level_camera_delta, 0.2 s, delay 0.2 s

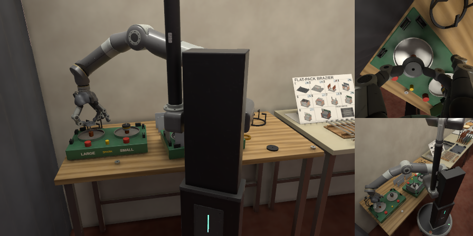R -481 512 1300, 0 100 0, 65 -1 76, 44, tips 0 -36 159, 30 99 175, 0 31 161, -30 95 176. Base. Camera 656, -1 36 93, 100 3 0

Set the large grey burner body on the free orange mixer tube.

R501515500500500500485t500511495i500500500m500484493 B500500500
